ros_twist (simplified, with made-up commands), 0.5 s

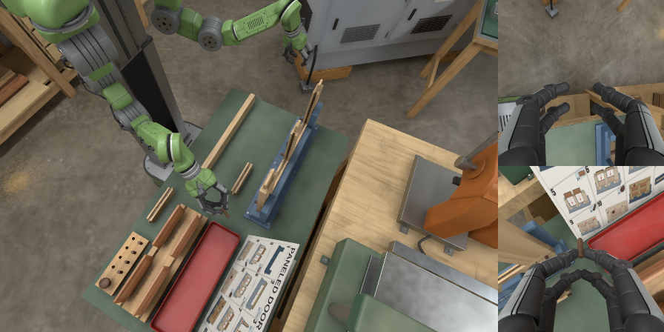R 528 -326 162, 64 -15 -75, -47 -85 -23, 4, tips 18 -10 146, 18 10 147, -18 5 145, -18 -6 145. L 496 390 170, 25 25 -94, 97 -7 25, 34, tips 19 25 146, 18 -25 146, -18 -26 147, -18 25 147. Base. Camera 712 -497 972, -19 38 -91, 88 47 1

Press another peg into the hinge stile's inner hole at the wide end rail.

right_twist: {linear: {x: 0.048, y: 0.102, z: -0.063}, angular: {x: -0.52, y: -0.17, z: 0.47}}
right_gripper: {position: 0.000}
right_thumb: {thumb_x: 0.000, thumb_y: 0.000, thumb_z: 0.000}
right_index: {index_x: 0.000, index_y: 0.000, index_z: 0.000}
right_middle: {middle_x: 0.000, middle_y: 0.000, middle_z: 0.000}
right_ring: {ring_x: 0.000, ring_y: 0.000, ring_z: 0.000}
left_twist: {linear: {x: 0.000, y: 0.000, z: 0.000}, angular: {x: 0.00, y: 0.00, z: 0.00}}
left_gripper: {position: 0.034}
left_thumb: {thumb_x: 0.000, thumb_y: 0.000, thumb_z: 0.000}
left_index: {index_x: 0.000, index_y: 0.000, index_z: 0.000}
left_middle: {middle_x: 0.000, middle_y: 0.000, middle_z: 0.000}
left_ring: {ring_x: 0.000, ring_y: 0.000, ring_z: 0.000}
cmd_vel: {linear: {x: 0.000, y: 0.000}, angular: {z: 0.000}}
